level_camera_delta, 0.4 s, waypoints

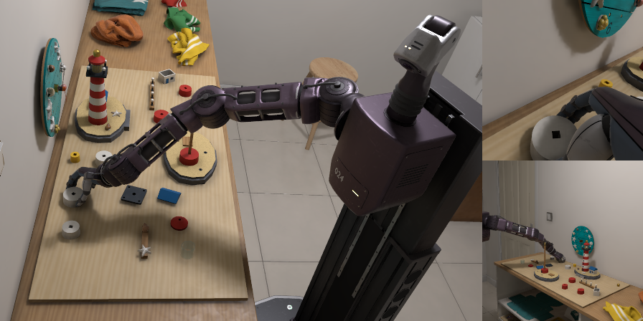R -279 1002 957, -42 87 -26, -53 0 85, 49, tips 13 8 105, 20 69 106, 5 69 105, -8 34 52, -17 33 47. Base. Camera 1032, 11 64 76, 99 -17 0

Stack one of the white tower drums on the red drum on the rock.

R500484499500499500485t501511499i500493500m500493499r500500498l500501498 B500500500
